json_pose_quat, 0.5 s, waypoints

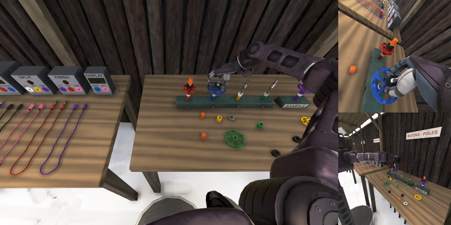R 516 -398 136, 0 0 -100, 75 66 0, 40, tips 13 13 104, 19 66 105, 5 66 105, -9 34 55, -18 32 50. Base. Camera 122 -28 557, 58 -20 -79, -33 -95 0
{"arm": {"position": [0.516, -0.398, 0.136], "rotation": [0.002, 0.409, 0.912, -0.001], "gripper": 0.040, "thumb": [0.013, 0.013, 0.104], "index": [0.019, 0.066, 0.105], "middle": [0.005, 0.066, 0.105], "ring": [-0.009, 0.034, 0.055], "little": [-0.018, 0.032, 0.050]}, "base": [0.000, 0.000, 0.000]}

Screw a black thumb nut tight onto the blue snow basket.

{"arm": {"position": [0.515, -0.403, 0.136], "rotation": [0.002, 0.410, 0.912, -0.002], "gripper": 0.029, "thumb": [0.013, 0.018, 0.104], "index": [0.019, 0.060, 0.105], "middle": [0.005, 0.059, 0.105]}}
